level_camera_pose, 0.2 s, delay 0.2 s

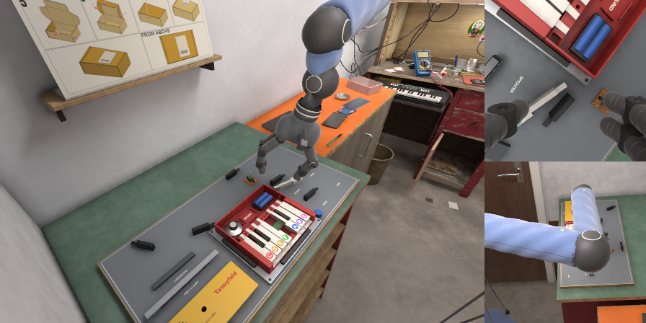R 92 442 538, -27 96 4, -95 -27 15, 80, tips 0 -52 177, 15 51 178, -15 51 178. Camera 524, -3 60 80, 100 4 0
R523610385473596504405473515080t500500500i500500500m500500500

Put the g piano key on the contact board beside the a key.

R524610385475597499403475494052t500515484i500485485m500485485
